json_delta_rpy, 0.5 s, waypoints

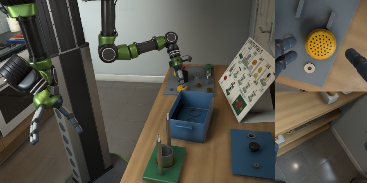R 455 -356 253, 67 -24 -71, 1 -95 32, 126, tips 0 -75 146, 12 74 147, -12 74 147. L 312 438 69, 15 15 -98, 72 -69 0, 72, tips 0 45 146, 12 -44 147, -12 -43 147. Base. Camera 1102 -579 707, -67 58 -47, 69 72 -9

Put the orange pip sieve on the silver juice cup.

{"right": {"position": {"x": -0.1, "y": 0.0, "z": 0.0}, "rotation": {"roll": 0.1, "pitch": 0.0, "yaw": 0.0}, "index": {"index_x": 0.0, "index_y": -0.1, "index_z": 0.0}, "middle": {"middle_x": 0.0, "middle_y": -0.1, "middle_z": 0.0}}, "left": {"position": {"x": 3.6, "y": 0.9, "z": -24.2}, "rotation": {"roll": -7.4, "pitch": 6.6, "yaw": -0.4}, "grip": 0.52, "thumb": {"thumb_x": 0.0, "thumb_y": -3.0, "thumb_z": 0.0}, "index": {"index_x": 0.0, "index_y": 3.0, "index_z": 0.0}, "middle": {"middle_x": 0.0, "middle_y": 3.0, "middle_z": 0.0}}, "base": {"forward": -0.1, "left": 0.0, "turn_left": 0.0}}
